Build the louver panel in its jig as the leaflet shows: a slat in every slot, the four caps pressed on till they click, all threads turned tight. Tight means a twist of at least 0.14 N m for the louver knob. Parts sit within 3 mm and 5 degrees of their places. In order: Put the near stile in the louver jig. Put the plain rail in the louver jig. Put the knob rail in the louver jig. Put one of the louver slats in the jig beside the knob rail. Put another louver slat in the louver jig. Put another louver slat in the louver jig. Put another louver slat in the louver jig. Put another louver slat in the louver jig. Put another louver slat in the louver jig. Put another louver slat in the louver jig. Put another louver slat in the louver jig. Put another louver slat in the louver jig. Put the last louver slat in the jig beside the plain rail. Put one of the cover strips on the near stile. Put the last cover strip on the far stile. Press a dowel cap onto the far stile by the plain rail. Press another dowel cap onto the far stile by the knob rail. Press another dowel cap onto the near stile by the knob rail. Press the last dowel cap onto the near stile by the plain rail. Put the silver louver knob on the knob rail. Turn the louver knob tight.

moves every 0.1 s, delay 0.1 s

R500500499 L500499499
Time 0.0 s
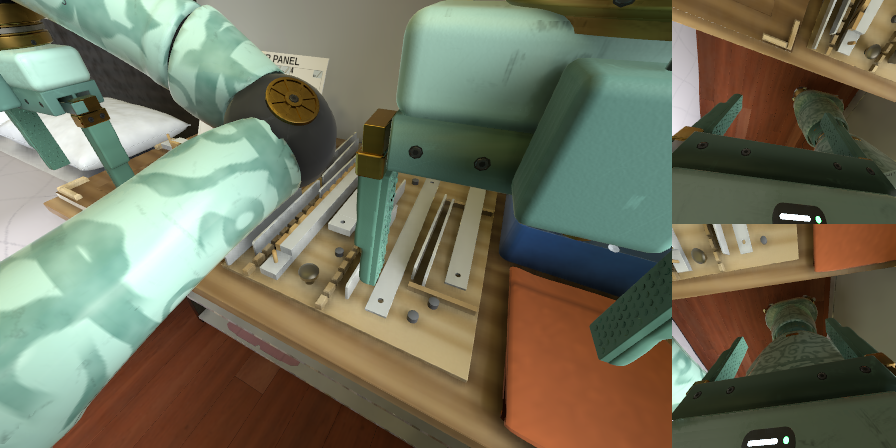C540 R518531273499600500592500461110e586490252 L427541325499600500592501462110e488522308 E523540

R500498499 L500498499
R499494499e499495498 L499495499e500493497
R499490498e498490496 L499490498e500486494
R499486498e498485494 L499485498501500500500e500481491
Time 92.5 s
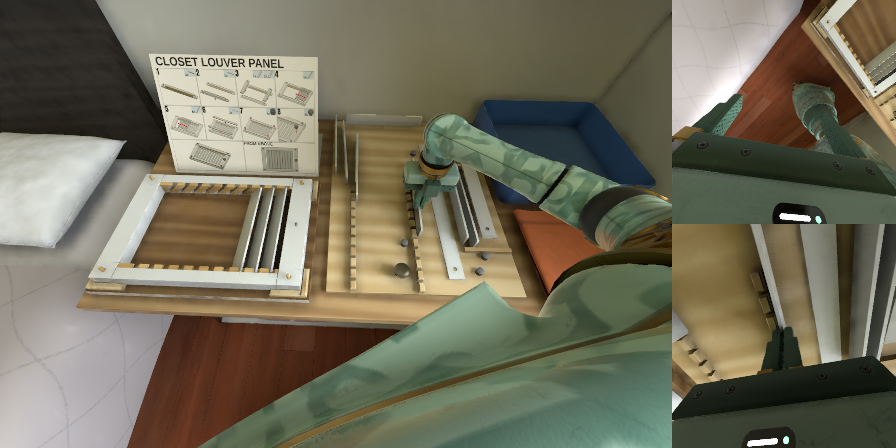C556 R550641362499600500600501493004e598578307 L368536260499600500588501547110e435505277 E472556

R500483500
R500472500
R497465499
R484465496499500504500
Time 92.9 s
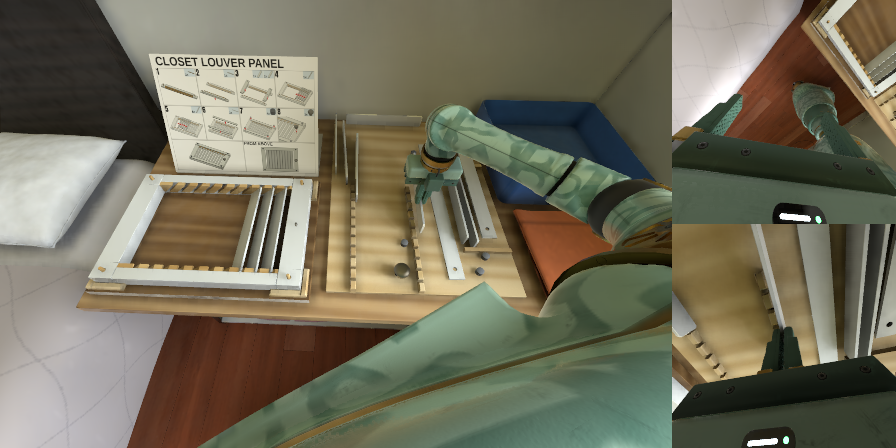C556 R550634362499600500600501493004e600575308 L368536260499600500588501547110e435505277 E472556

R468471492500500507500
R456484488500500509500e487509505
R449495487500500511500e481519503
R447499487501500512500e479521502
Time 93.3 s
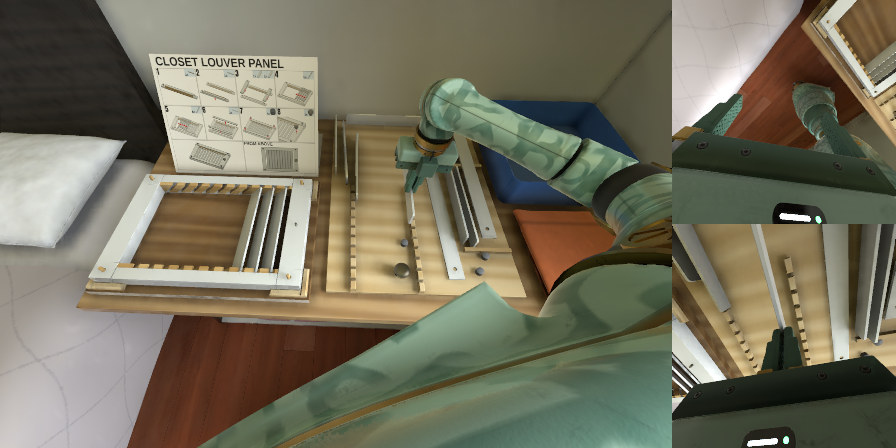C556 R538622359490600500599510493004e599573312 L368536260499600500588501547110e435505277 E472556

R446499486501500512500e478520501
R446498486501500512500e476520500
R447498486501499512500e474520498
R447498486501499512500e473520497
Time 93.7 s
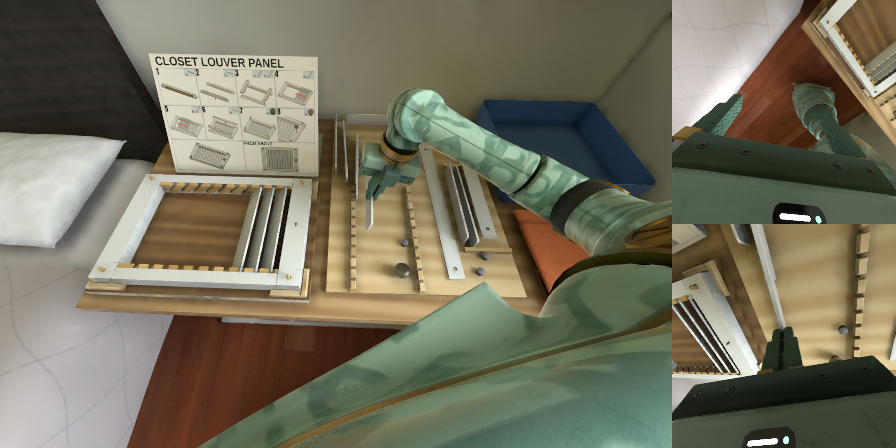C556 R515622353474596501596526493004e589581312 L368536260499600500588501547110e435505277 E472556

R447498486501500512500e471520496
R447499486501500512500e470520495
R447498486501500512500e469519493
R448498486501500512500e468517491
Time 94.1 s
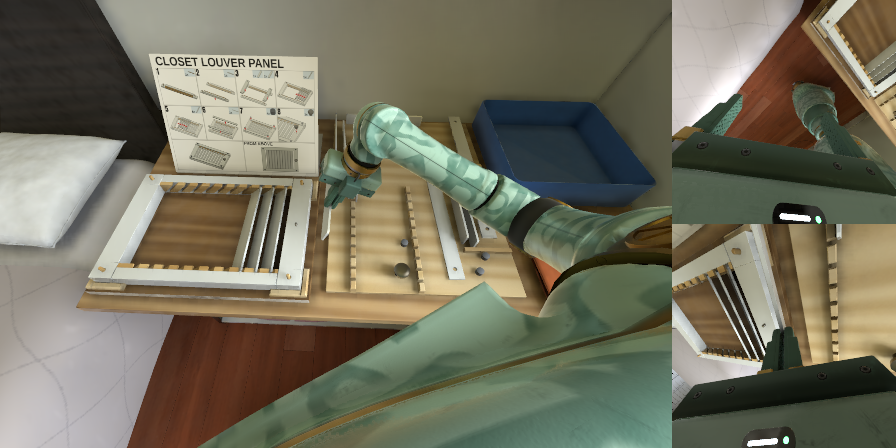C556 R492621347458591501590542494004e576590311 L368536260499600500588501547110e435505277 E472556

R448498487501500512500e468516490
R448498487501500512500e467515489
R448498486501500512500e466514488
R448498486501500512500e467512486
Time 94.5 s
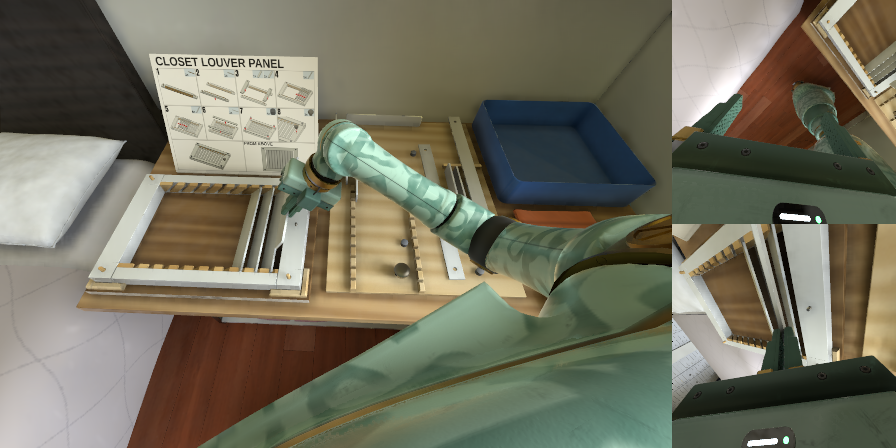C556 R469620341443582502582557495004e562597307 L368536260499600500588501547110e435505277 E472556

R450500487501500511500e468510486
R459509489501500509500e474508485
R470519492501500507500e482508484
R484522495501500505500
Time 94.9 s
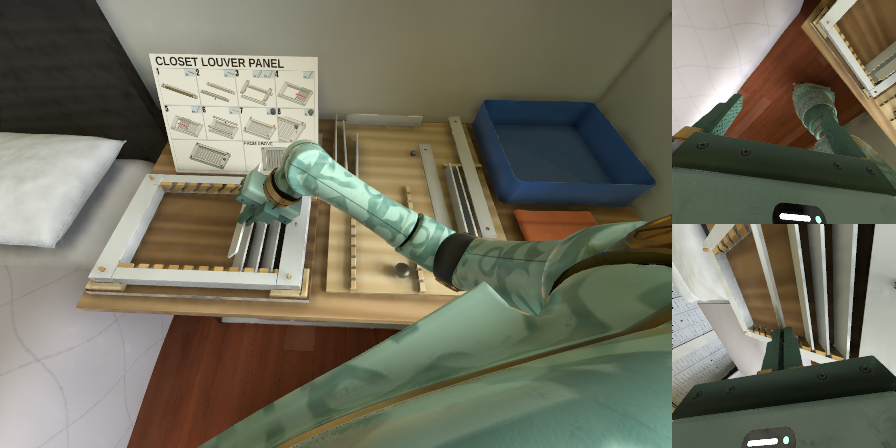C556 R448621336431572502572569496004e548601302 L368536260499600500588501547110e435505277 E472556

R495519498
R500512500
hold
hold
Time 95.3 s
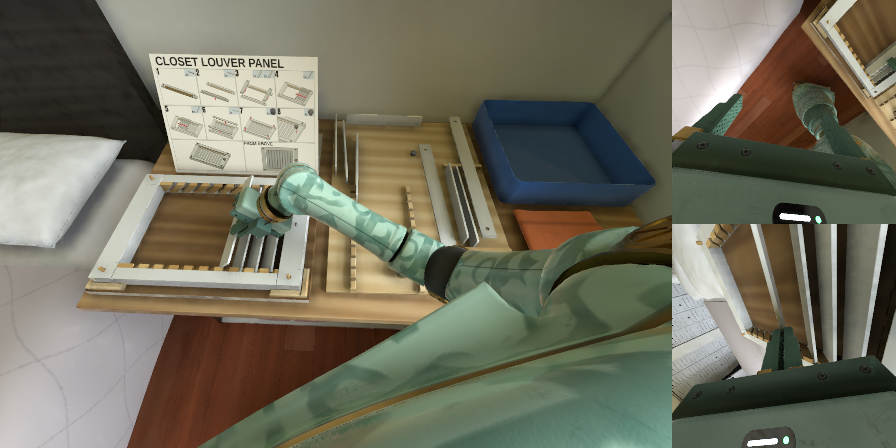C556 R443629335428569502569572496004e545603298 L368536260499600500588501547110e435505277 E472556

hold
R504503500500500501500
R506507499501500502500
R506510499501500503500
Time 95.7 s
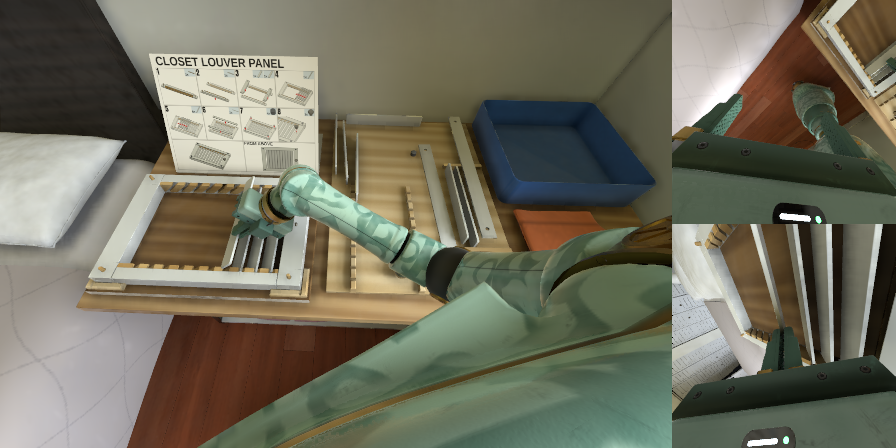C556 R444630335427568502568573496004e546603297 L368536260499600500588501547110e435505277 E472556

R504510500
R500508500500500501500
R495506500
R493507500
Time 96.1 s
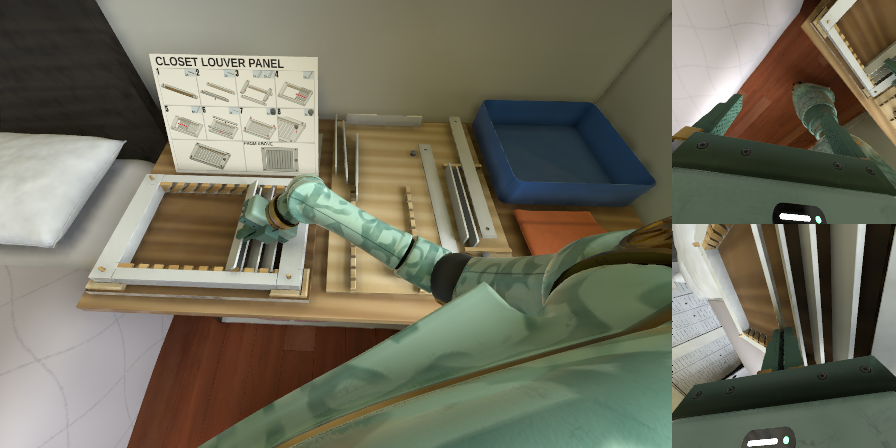C556 R444634335425566503566575496004e548604295 L368536260499600500588501547110e435505277 E472556

R492508500
R492508499
R493507500500500499510
R496504500500499499508
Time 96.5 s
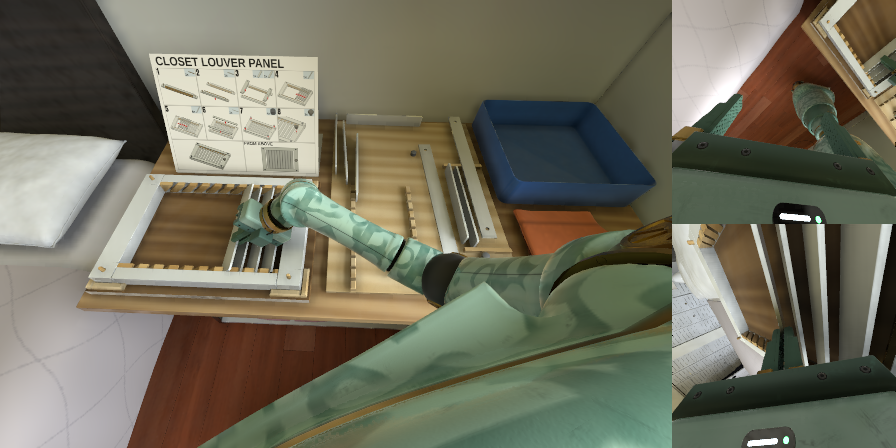C556 R441637335425566503566575496005e545604295 L368536260499600500588501547110e435505277 E472556

hold
R500499500500500500500
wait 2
R506494499
R512487499
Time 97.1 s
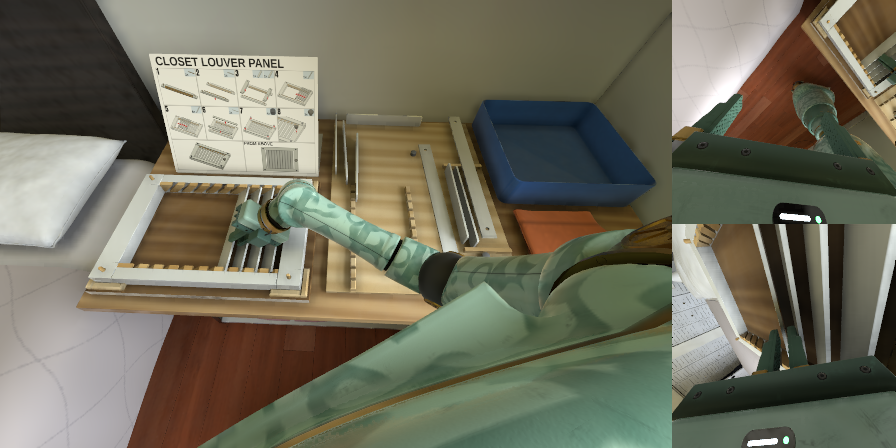C556 R440638335425566502566575497012e543604295 L368536260499600500588501547110e435505277 E472556

R516476500
R520469502500500498500
R533477505499500494500
R546491507499500492500
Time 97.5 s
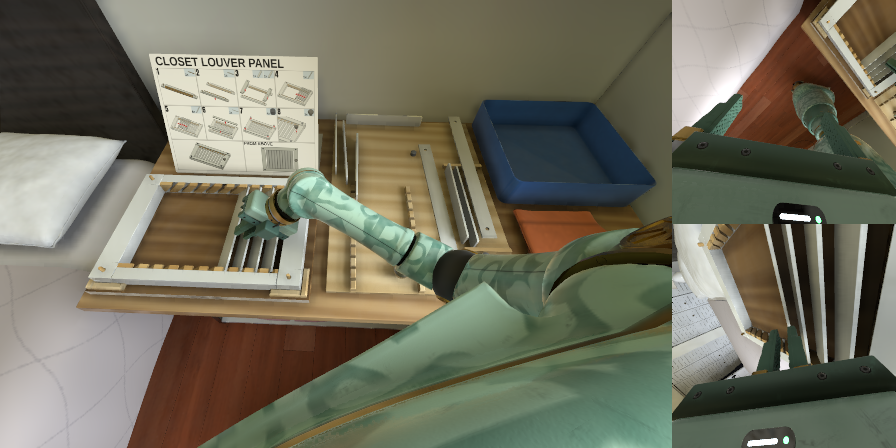C556 R447629335426567503567574497012e550604297 L368536260499600500588501547110e435505277 E472556

R553499508499500491500
R554501509499500490500
R554501509499499489500
R554502509499499489500e536487506
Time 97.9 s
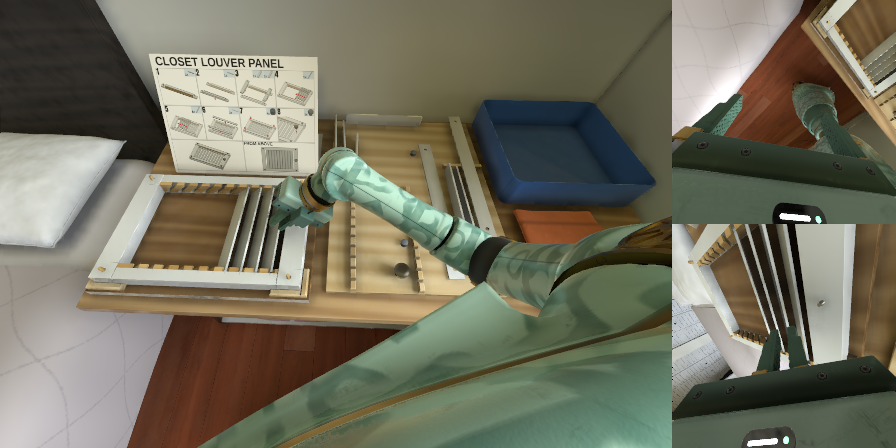C556 R468627339435576503576565496012e565600301 L368536260499600500588501547110e435505277 E472556

R554502509500500490500
R554501509500500490500
R555502509499500489500
R555501510499500489500
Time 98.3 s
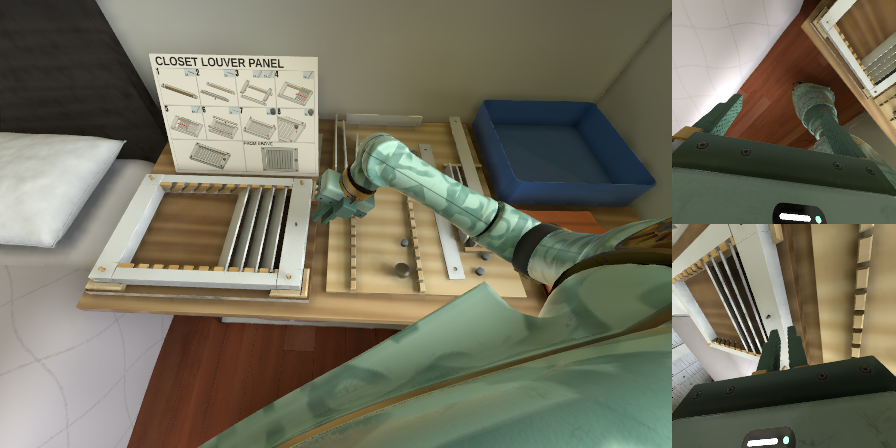C556 R492627343448585502585552496012e581594303 L368536260499600500588501547110e435505277 E472556

R555501509499500490500e532478500
R554501509499500490500e530478498
R555502509499499489500e528476499
R555501509499500489500e527475498
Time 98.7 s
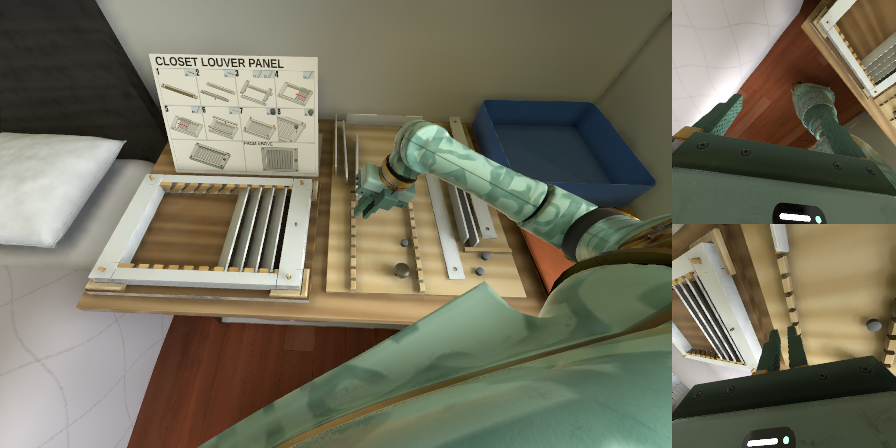C556 R515628347461592502592539495012e596584303 L368536260499600500588501547110e435505277 E472556

R555501509499500490500e526474497
R555501509499500490500e524473497
R555500509500500489500e521474497
R555500509500500489500e519474497
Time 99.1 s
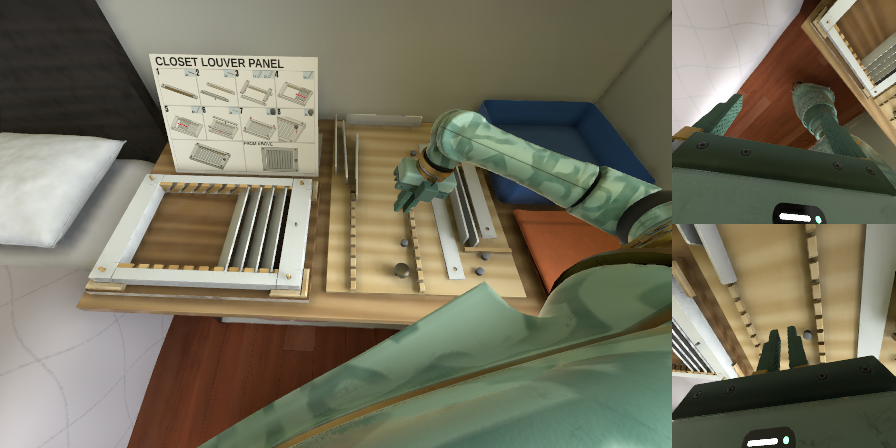C556 R538628351475597501597525495012e607573302 L368536260499600500588501547110e435505277 E472556

R554500509499500490500e517474497
R554500509499500490500e514475497
R551502509500500490500
R545506507500500491500
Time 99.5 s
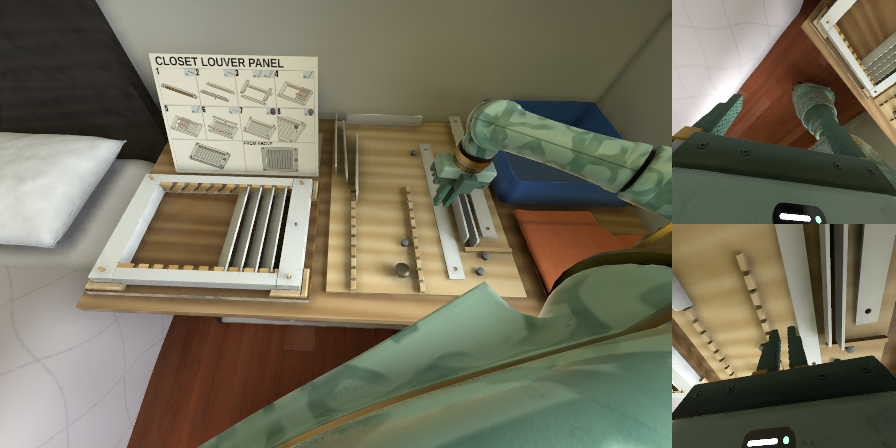C556 R562628355489599500599511495012e615561300 L368536260499600500588501547110e435505277 E472556

R530510505500500494500
R516513502500500496500
R506509500
hold
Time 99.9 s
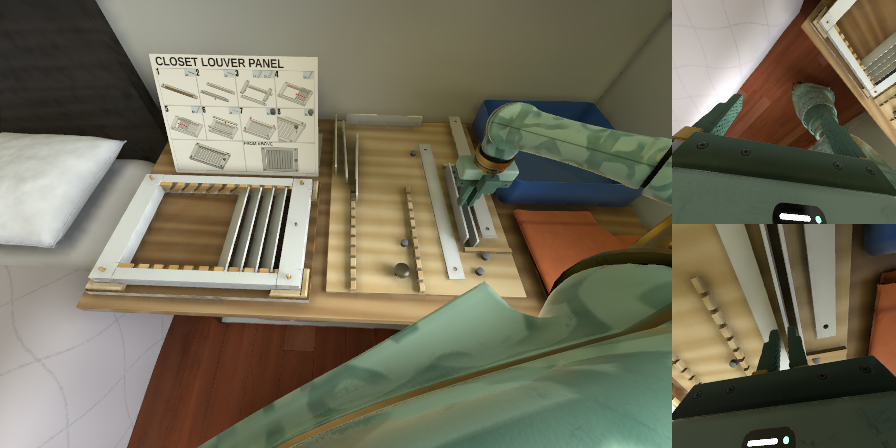C556 R576633357498600500600502495012e616559299 L368536260499600500588501547110e435505277 E472556

hold
hold
hold
R499505500
R499509500
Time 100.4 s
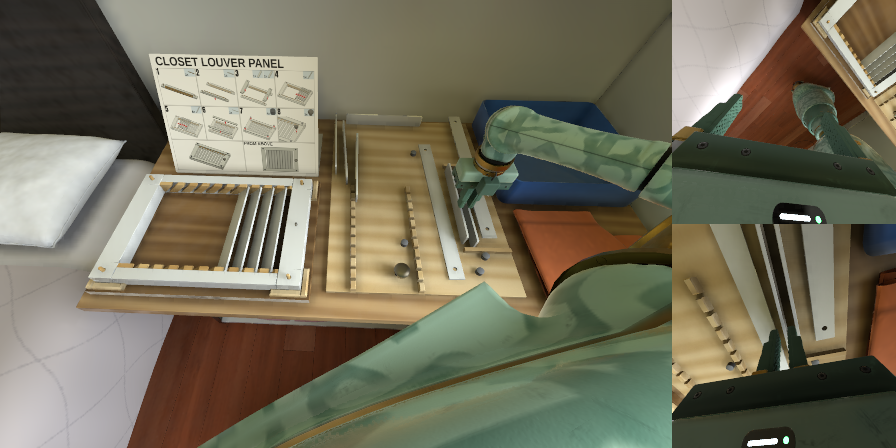C556 R576634357499600500600501495012e616559299 L368536260499600500588501547110e435505277 E472556

R500512500
R500512500
R500511499
R500508499
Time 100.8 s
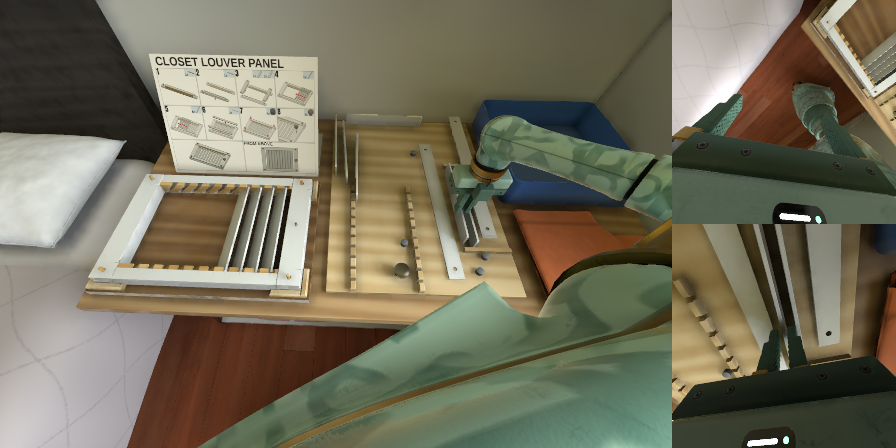C556 R576639357499600500600501495012e615563299 L368536260499600500588501547110e435505277 E472556

hold
R500501500500500500488
hold
R501500500
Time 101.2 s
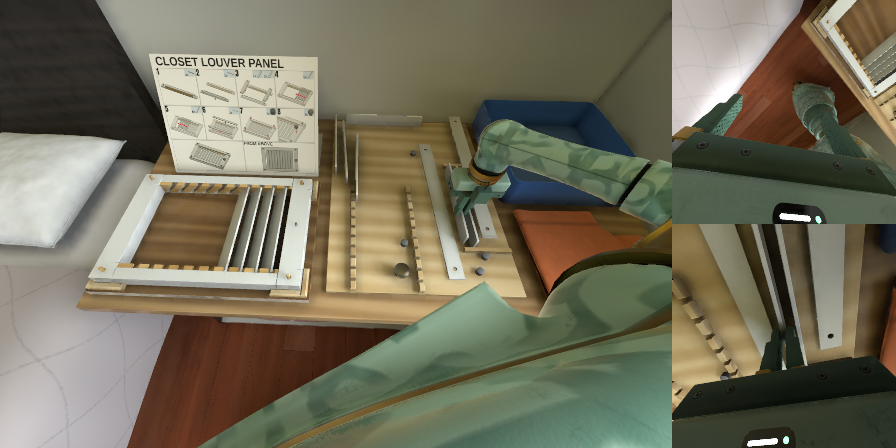C556 R576641357499600500600501495004e614565299 L368536260499600500588501547110e435505277 E472556

hold
hold
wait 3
R500491499
R500481499
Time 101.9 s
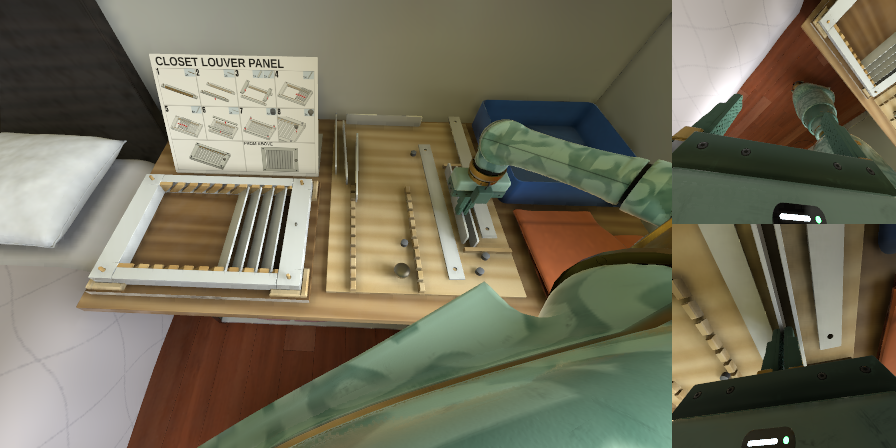C556 R576641357499600500600501495004e614565299 L368536260499600500588501547110e435505277 E472556

R499469500e508478503
R495462499500500501500e508473504
R480466496499500504500
R462475494499500507500
